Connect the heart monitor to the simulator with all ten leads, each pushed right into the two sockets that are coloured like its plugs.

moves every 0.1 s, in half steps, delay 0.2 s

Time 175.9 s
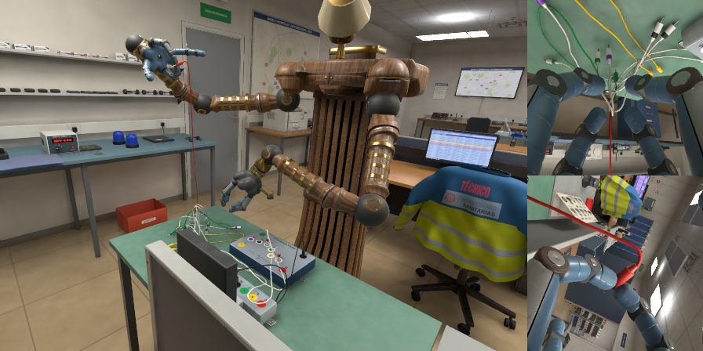C518 R421480515578526442493413452004t500488662i616500677m499512663r384500677e422521621 L470620516442581510545542421038t500529679i529500679m500471679r472500679e593591452

hold
hold
hold
hold
hold
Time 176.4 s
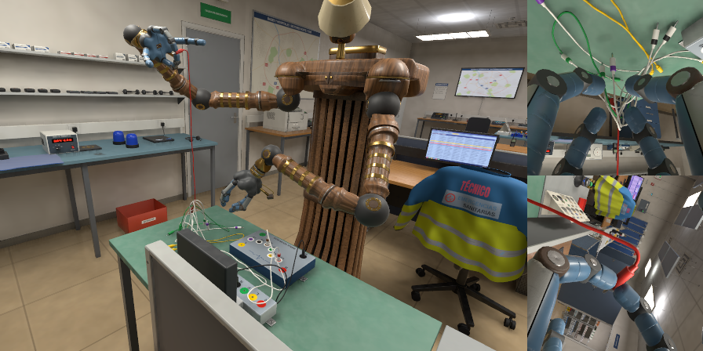C518 R421475515578525442493412452004t500488662i616500677m499512663r384500677e421518620 L470620516442581510545542421038t500529679i529500679m500471679r472500679e593591452

R509496500
hold
hold
hold
hold
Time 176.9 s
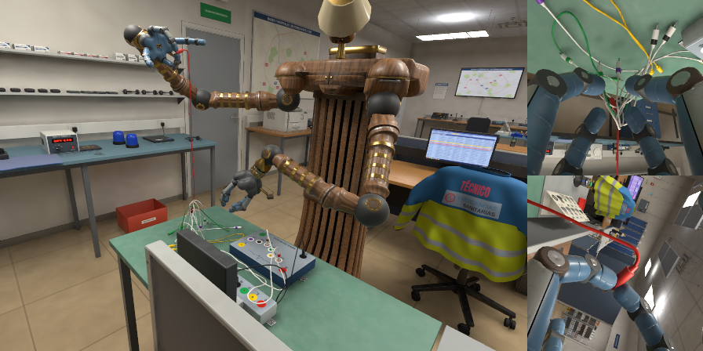C518 R422475515578525442493412452004t500488662i616500677m499512663r384500677e421518620 L470620516442581510545542421038t500529679i529500679m500471679r472500679e594591452

hold
hold
hold
hold
hold
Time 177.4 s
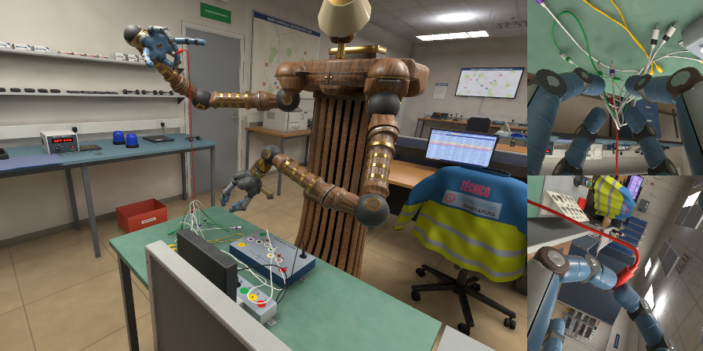C518 R422475515578525442493412452004t500488662i616500677m499512663r384500677e421519620 L470620516442581510545542421038t500529679i529500679m500471679r472500679e594591452

hold
hold
hold
hold
hold
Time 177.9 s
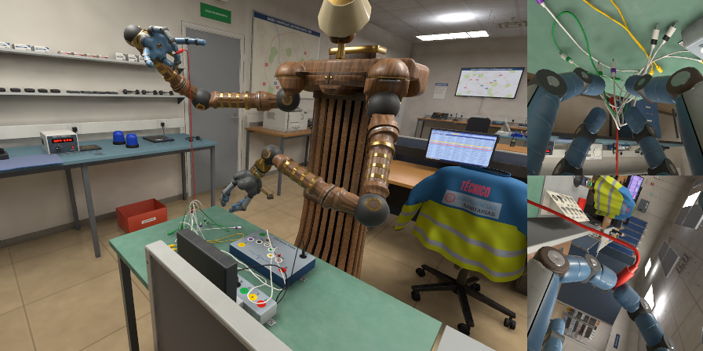C518 R422475515578525442493412452004t500488662i616500677m499512663r384500677e421519620 L470620516442581510545542421038t500529679i529500679m500471679r472500679e594591452

hold
hold
R504476500
R504450500
R507432499e497446480 Le498500499
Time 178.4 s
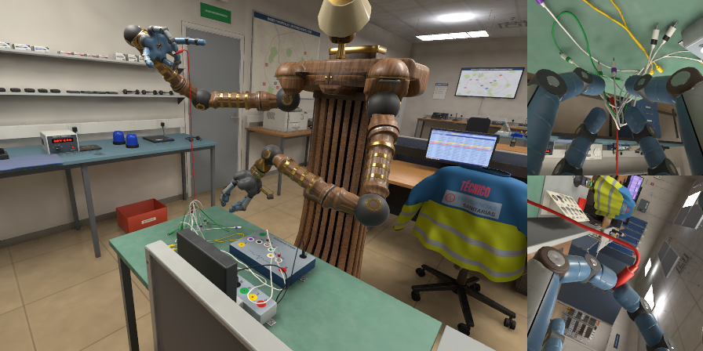C518 R421474515578525442492412452004t500488662i616500677m499512663r384500677e421517620 L470620516442581510545542421038t500529679i529500679m500471679r472500679e594591452

R507426499e498438478
R504422500e502442476
R504440500e503458479
R504536500e498528504
R504640500e499610527 Le496496500
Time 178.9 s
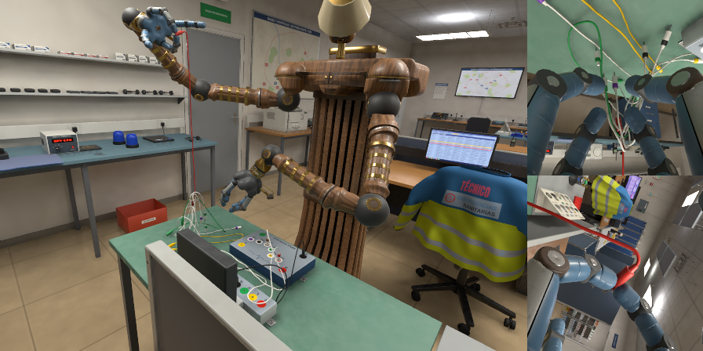C518 R422456515578525442493412452004t500488662i616500677m499512663r384500677e421503616 L470620516442581510545542421038t500529679i529500679m500471679r472500679e593591452

R501668503e503628531
R501604503
R504508500
R510400499e494426474
R510328499e494368456
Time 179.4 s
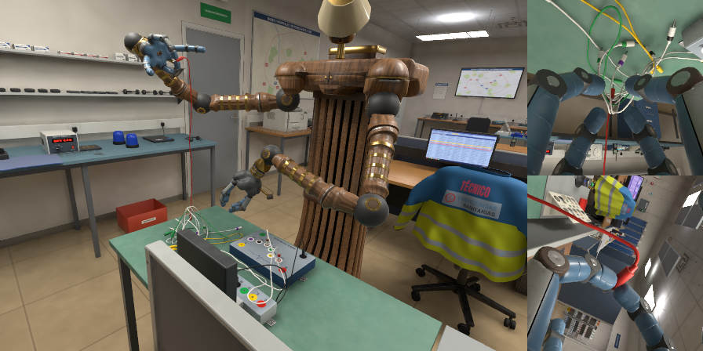C518 R421482515578524442492412453004t500488662i616500677m499512663r384500677e422523622 L469620516442581510545541421038t500529679i529500679m500471679r472500679e593591452

R509338500e501376453
R507414499e503434470
R502514501e498510499
R496612503e495590522
R496672503e500634534
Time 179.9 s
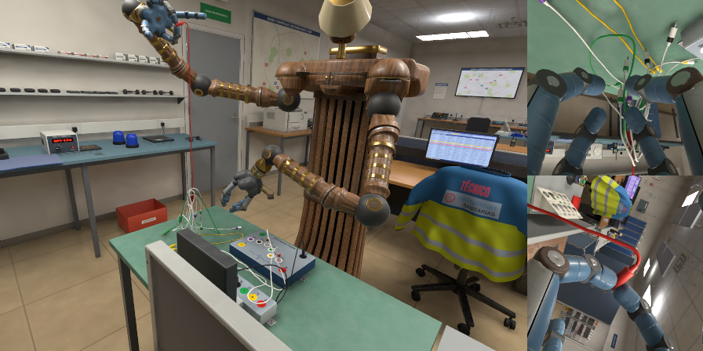C518 R423452515578526443493413452004t500488662i616500677m499512663r384500677e421502616 L470620516442581510545542421038t500529679i529500679m500471679r472500679e593591452

R502650501e505612525
R508574502
R510472499
R510374499e491406466
R507318499e496358452
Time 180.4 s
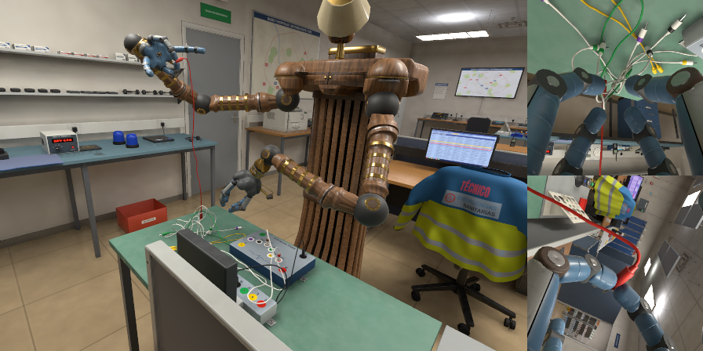C518 R421482515578524442492412453004t500488662i616500677m499512663r384500677e422522621 L470620516442581510545542421038t500529679i529500679m500471679r472500679e594591452

R506358501e503390461
R504440500
R499510502
R499548502
R502570501e497556514
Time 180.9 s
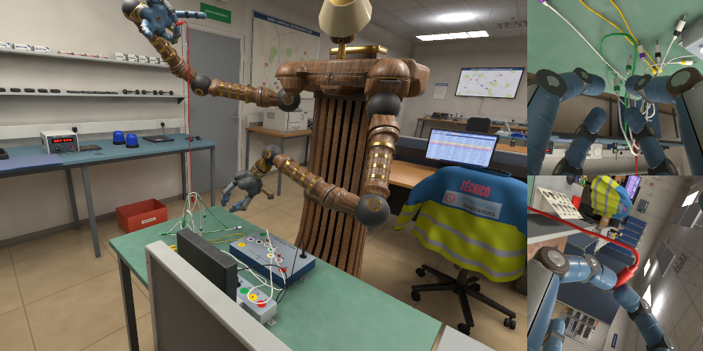C518 R422452515578526443493413452004t500488662i616500677m499512663r384500677e421502615 L470620516442581510545542421038t500529679i529500679m500471679r472500679e593591452

R506580501e498560517
R509572500e501556512 Le500500500
R507560499e501542507
R504536500e500522500
Re500508496
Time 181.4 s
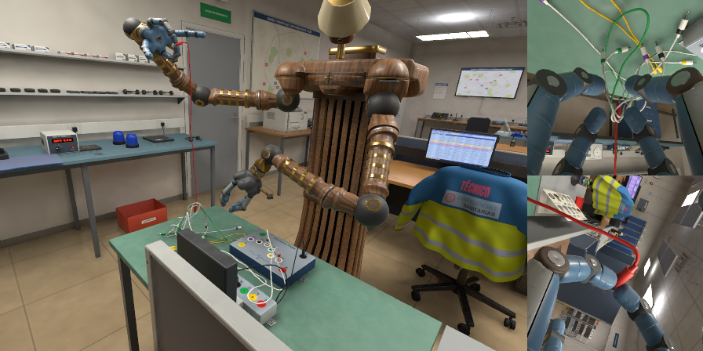C518 R422472515578524442492412453004t500488662i616500677m499512663r384500677e421517620 L470620516442581510545542421038t500529679i529500679m500471679r472500679e594591453

R504500500
hold
hold
hold
hold
